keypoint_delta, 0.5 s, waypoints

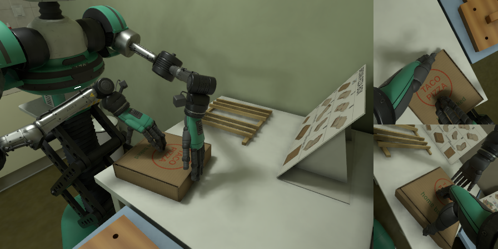R -156 444 650, -3 100 2, 99 3 -16, 96, tips 16 -12 123, 21 106 124, 4 111 125, -13 107 122, -27 103 103. L -60 425 568, -71 68 19, -52 -69 51, 30, tips 55 -104 74, 27 -144 97, 5 -153 102, -18 -145 97, -39 -121 87. Base. Camera 1317, -2 50 86, 100 4 0

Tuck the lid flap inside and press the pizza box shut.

R512505497488493506488506506t500500501i500500500m501499500r500500500l500502499 L503500498497498503502504499t500500500i501500500m500500500r500500500l499499498
